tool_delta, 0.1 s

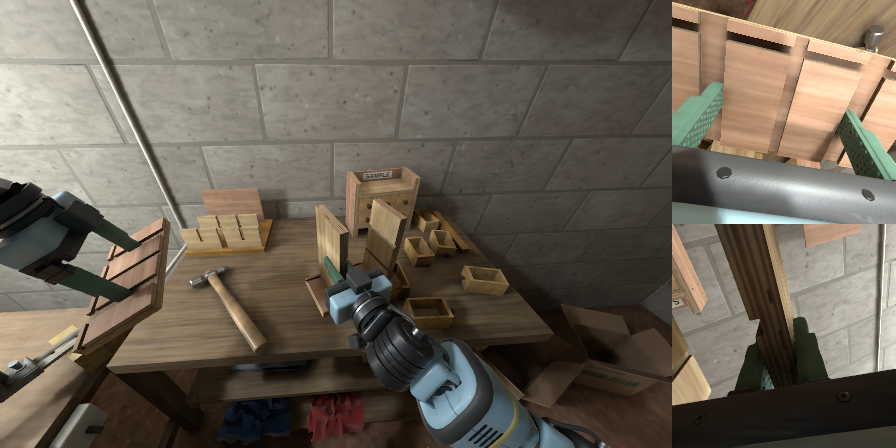R -4 333 345, -45 1 89, -89 0 -45, 18. L -343 264 260, 31 92 23, -45 -7 89, 100. Base. Head -4 35. Camera 1332, 0 57 82, 100 0 0

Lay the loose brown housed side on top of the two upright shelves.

R515546506506499500482 L523507473497497484490 B500500500 E501500
